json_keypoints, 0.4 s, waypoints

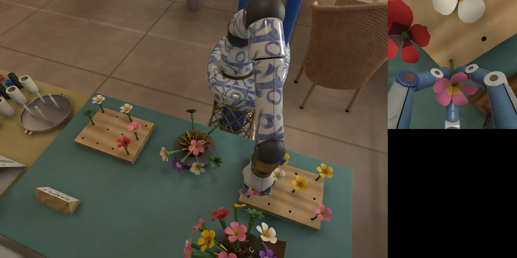R 538 195 90, 1 0 -100, 92 39 1, 9, tips 0 -12 144, 11 6 145, -11 7 145. Base. Camera 899 139 867, -55 -22 -81, -36 93 -1
{"arm": {"points": [537.3, 194.9, 209.7, 524.7, 189.7, 89.6, 551.9, 201.0, 89.9], "thumb": [0.0, -12.1, 144.5], "index": [11.4, 6.3, 144.7], "middle": [-11.4, 6.5, 145.3]}, "base": [0.0, 0.0, 0.000]}

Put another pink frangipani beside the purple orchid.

{"arm": {"points": [536.7, 194.6, 215.3, 528.4, 191.2, 95.2, 546.9, 198.9, 95.4], "thumb": [0.0, -6.7, 142.2], "index": [2.4, 1.6, 140.4], "middle": [-0.5, 0.6, 139.3]}, "base": [0.0, 0.1, 0.000]}
